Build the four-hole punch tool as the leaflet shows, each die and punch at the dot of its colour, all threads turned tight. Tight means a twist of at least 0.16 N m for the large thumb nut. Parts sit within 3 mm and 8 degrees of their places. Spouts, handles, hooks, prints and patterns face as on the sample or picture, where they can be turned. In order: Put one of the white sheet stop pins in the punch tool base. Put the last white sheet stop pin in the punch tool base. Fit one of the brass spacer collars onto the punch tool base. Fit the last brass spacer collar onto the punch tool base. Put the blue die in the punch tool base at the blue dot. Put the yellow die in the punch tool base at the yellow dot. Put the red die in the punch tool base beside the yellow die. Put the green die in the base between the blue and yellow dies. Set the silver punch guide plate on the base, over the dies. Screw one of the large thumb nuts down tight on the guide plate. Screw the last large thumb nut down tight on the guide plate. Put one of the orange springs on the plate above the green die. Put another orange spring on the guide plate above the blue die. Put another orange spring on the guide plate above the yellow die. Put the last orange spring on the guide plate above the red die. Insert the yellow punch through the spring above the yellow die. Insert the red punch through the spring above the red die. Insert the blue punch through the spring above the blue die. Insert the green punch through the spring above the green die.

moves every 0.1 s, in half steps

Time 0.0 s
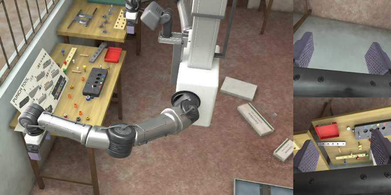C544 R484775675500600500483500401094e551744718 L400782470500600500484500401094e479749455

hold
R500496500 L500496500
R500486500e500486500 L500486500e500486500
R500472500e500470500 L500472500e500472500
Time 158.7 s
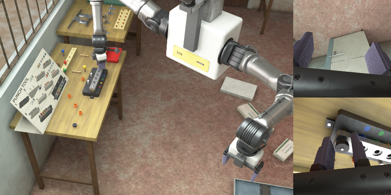C544 R437838667500600500546500411032e442714690 L580747424500600500578500438094e632714486

R500500500500414500500
R500500500500440500500
R500500500500468500500
hold
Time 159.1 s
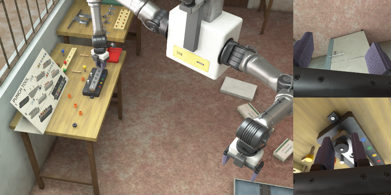C544 R437838667500600500582500442032e440712684 L580747424500600500578500438094e632714486

hold
R500500500500502500468
hold
R500500500500500500500
hold
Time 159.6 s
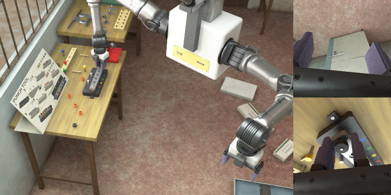C544 R437838667500600500582500442027e440712684 L580747424500600500578500438094e632714486

hold
hold
R500500500500504500500
R500500500500522500500
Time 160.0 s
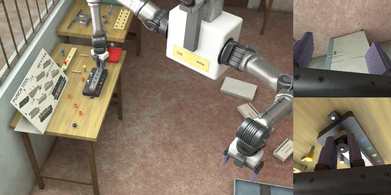C544 R437838667500600500580500440022e440712684 L580747424500600500578500438094e632714486

R500500500500548500500
R500500500500576500500
R502500501500596500500
R500500500500606500500
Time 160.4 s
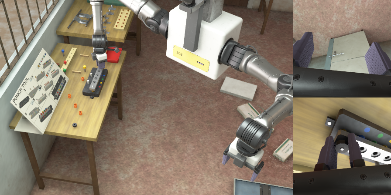C544 R437838667499600500534501406023e443714692 L580747424500600500578500438094e632714486

R500500500498606499500
R500500500498582499500
R500500500500554500500
R500500500500540500500
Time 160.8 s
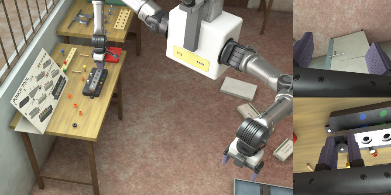C544 R437838667500600500481500402021e446717697 L580747424500600500578500438094e632714486

R500500500500536500500
R500500500500538500500
R500500500500540500500
R500500500500540500500
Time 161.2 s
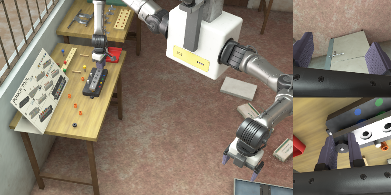C544 R437838667500600500459500409022e447718699 L580747424500600500578500438094e632714486

R500500500500538500500
R500500500500538500500
R499500502500538500500
R499500502500536500500
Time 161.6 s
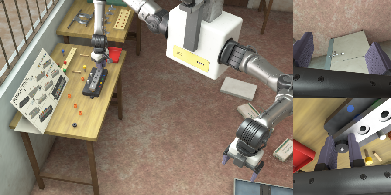C544 R437838667500600500433500426022e448719701 L580747424500600500578500438094e632714486

R499500502500542500500
R500500500500566500500
R502500501500592500500
R502500501498606499500
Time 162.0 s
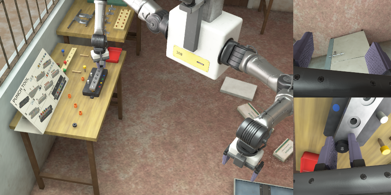C544 R437838667500600500408500461023e449720703 L580747424500600500578500438094e632714486

R500500500498606499500
R501500503500582500500
R502500501500556500500
R502500501500540500500
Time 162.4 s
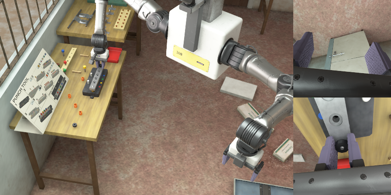C544 R437838667500600500403500523021e450721706 L580747424500600500578500438094e632714486

R500500500500538500500
R500500500500538500500
R500500500501538498500
R502500501501538498500
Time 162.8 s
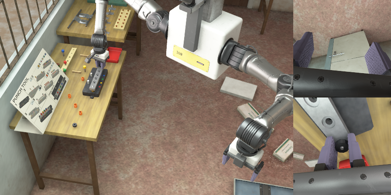C544 R437838667500600500412500548022e451722706 L580747424500600500578500438094e632714486

R500500500500538500500
R501500498500538500500
R500500500500538500500
R500500500500538500500
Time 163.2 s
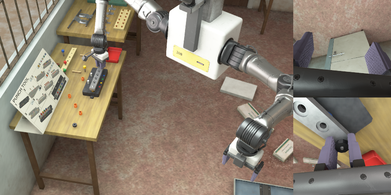C544 R437838667500600500429500570022e451722707 L580747424500600500578500438094e632714486

R500500500500542500500
R500500500500566500500
R500500500500592500500
R500500500500608500500
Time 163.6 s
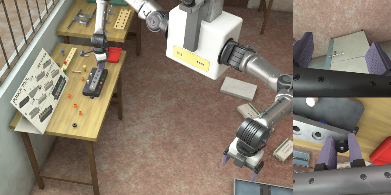C544 R437838667500600500475500597023e452723708 L580747424500600500578500438094e632714486

R500500500500606500500
R500500500500582500500
R500500500500554500500
R500500500500540500500
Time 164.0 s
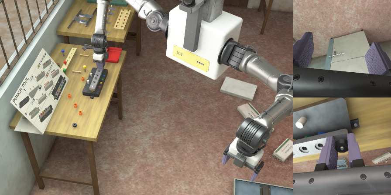C544 R437838667500600500524500597021e453725710 L580747424500600500578500438094e632714486

R500500500500538500500
R500500500500538500500
R500500500500544500500
R500500500500570500500
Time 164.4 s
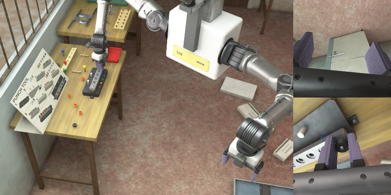C544 R437838667500600500555500583023e454725711 L580747424500600500578500438094e632714486

R500500500500596500500
R499500502500606500500
R499500502500604500500
R501500503500588500500
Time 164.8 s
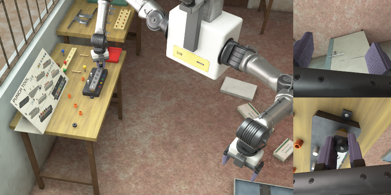C544 R437838667500600500597500524023e455726712 L580747424500600500578500438094e632714486

R502500501500566500500
R502500501500536500500
hold
hold
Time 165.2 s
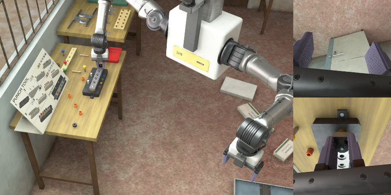C544 R437838667500600500600500502022e455727713 L580747424500600500578500438094e632714486

R500500500500500500510
hold
hold
hold
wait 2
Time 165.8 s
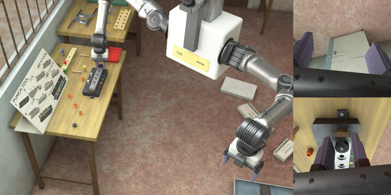C544 R437838667500600500600500502032e455727713 L580747424500600500578500438094e632714486

R500500500500496500500
R500500500500478500500
R500500500500454500500
R500500500500426500500
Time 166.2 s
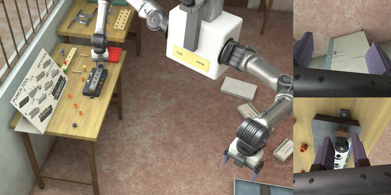C544 R437838667500600500598500519032e455727712 L580747424500600500578500438094e632714486

R500500500500404500500
R500500500500394500500
R500500500500392500500
R500500500500394500500
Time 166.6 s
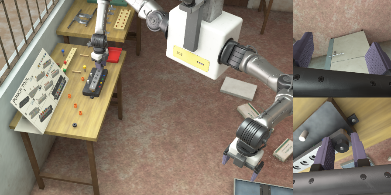C544 R437838667500600500550500587032e454725710 L580747424500600500578500438094e632714486

R500500500500394500500
R500500500500392500500
R500500500500392500500
R500500500500392500500
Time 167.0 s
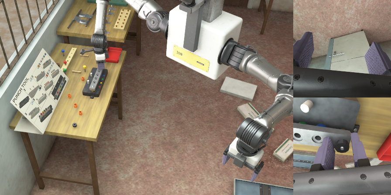C544 R437838667500600500482500598032e452723708 L580747424500600500578500438094e632714486

R500500500500392500500e494496493
R500500500500392500500
R500500500500392500500
R500500500499392502500
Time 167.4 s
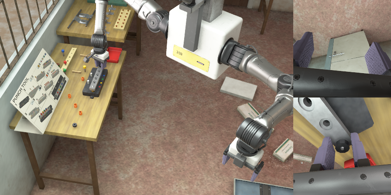C544 R437838667500600500411500546032e451722706 L580747424500600500578500438094e632714486

R500500500499392502500
R500500500500392500500
R500500500500392500500
R500500500500392500500
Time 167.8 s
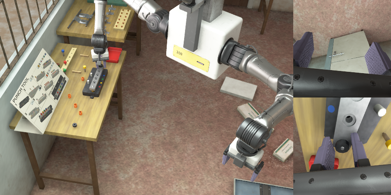C544 R437838667500600500405500467032e449720703 L580747424500600500578500438094e632714486

R500500500500394500500
R500500500500394500500
R500500500500392500500
R500500500500392500500
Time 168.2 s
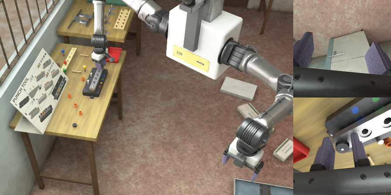C544 R437838667500600500458500409032e447718699 L580747424500600500578500438094e632714486

R500500500500392500500
R500500500500392500500
R500500500500392500500
R500498500500392500500
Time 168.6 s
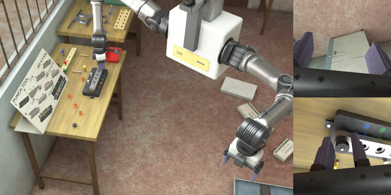C544 R437838667500600500536500407032e443715694 L580747424500600500578500438094e632714486

R500500500500396500500
R500500500500416500500
R500500500500438500500
R500500500500466500500
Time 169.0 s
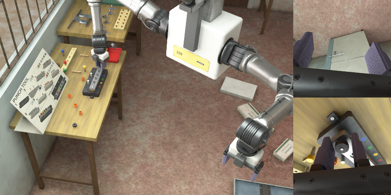C544 R437838667500600500581500441032e440713686 L580747424500600500578500438094e632714486

R500500500
hold
R500500500500502500468
hold
hold
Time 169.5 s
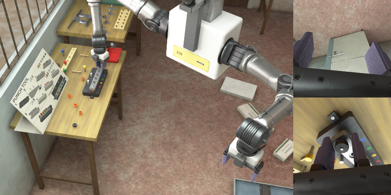C544 R437838667500600500582500442032e440713686 L580747424500600500578500438094e632714486

hold
hold
hold
R500500500500504500500
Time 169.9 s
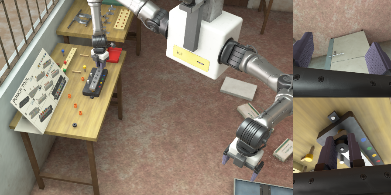C544 R437838667500600500582500442022e440713686 L580747424500600500578500438094e632714486

R500500500500522500500
R500500500500546500500
R502500501500576500500
R500500500500598500500
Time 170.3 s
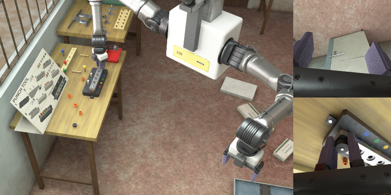C544 R437838667500600500551500414022e442714690 L580747424500600500578500438094e632714486

R500500500500608500500
R500500500500606500500
R500500500500580500500
R500500500500552500500
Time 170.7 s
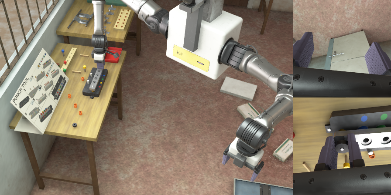C544 R437838667500600500488500401021e446717698 L580747424500600500578500438094e632714486

R500500500500540500500
R500500500500536500500
R500500500500536500500
R500500500500538500500
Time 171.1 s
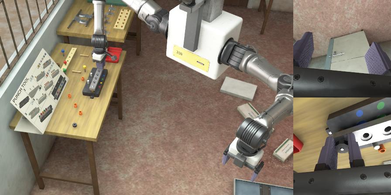C544 R437838667500600500466500406022e446718699 L580747424500600500578500438094e632714486

R500500500500540500500
R499500502500540500500
R499500502500538500500
R499500502500538500500
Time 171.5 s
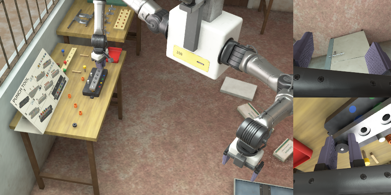C544 R437838667500600500439500421022e447719701 L580747424500600500578500438094e632714486

R500500500500538500500
R500500500500542500500
R500500500500566500500
R499500502500594500500
